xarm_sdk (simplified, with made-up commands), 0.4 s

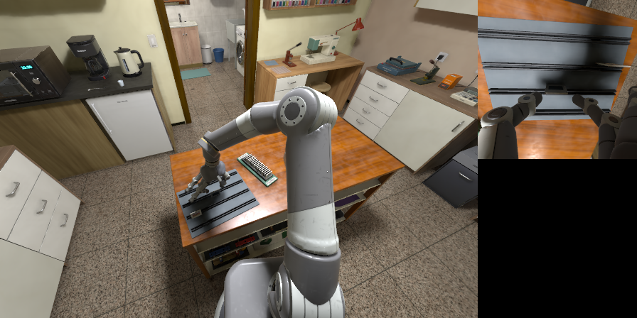R 530 239 89, -3 5 -100, -40 91 6, 56, tips 0 -41 176, 30 124 157, 0 39 178, -30 125 156. Camera 20 151 831, 68 -5 -73, -7 -100 0
arm.set_servo_cartesian([530.2, 238.5, 89.2, 176.4, -0.4, -156.2])
arm.set_gripper_position(315)
arm.move_thumb(0.0, -40.8, 176.0)
arm.move_index(30.3, 124.4, 157.1)
arm.move_middle(0.0, 38.9, 178.1)
arm.move_ring(-30.3, 125.3, 156.4)

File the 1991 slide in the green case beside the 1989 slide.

arm.set_servo_cartesian([531.3, 237.6, 83.9, 176.4, -0.3, -156.4])
arm.set_gripper_position(318)
arm.move_thumb(0.0, -40.9, 176.1)
arm.move_index(30.3, 124.2, 157.2)
arm.move_middle(0.0, 39.0, 178.1)
arm.move_ring(-30.3, 125.6, 156.0)
